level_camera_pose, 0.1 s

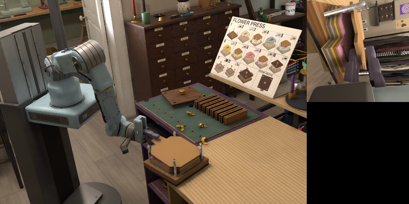R -61 714 1180, 83 10 -54, 7 -99 -8, 13. Base. Camera 788, -4 42 90, 100 10 0
R485678545583510446507401492013 B500500500

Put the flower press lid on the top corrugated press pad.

R482679548583510446507401492043
